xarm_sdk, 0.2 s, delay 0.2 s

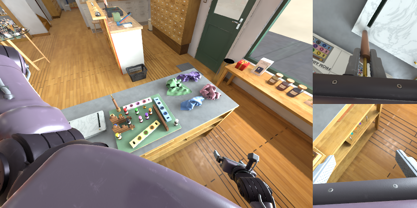R 370 -259 193, 64 0 -77, 1 -100 0, 110. L 78 711 176, 0 0 -100, 97 -25 0, 17. Base. Camera 121 33 790, 56 25 -79, 41 -91 0
right.set_servo_cartesian([369.7, -259.2, 192.8, 179.7, -40.0, 0.5])
right.set_gripper_position(850)
left.set_servo_cartesian([77.7, 711.4, 175.7, 179.9, 0.0, 75.2])
left.set_gripper_position(128)
base.move(0.0, 0.0, 0.0)

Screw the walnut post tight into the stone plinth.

right.set_servo_cartesian([369.6, -258.9, 192.9, 179.7, -40.0, 0.5])
left.set_servo_cartesian([76.3, 712.4, 175.7, 179.9, 0.0, 75.2])
left.set_gripper_position(250)
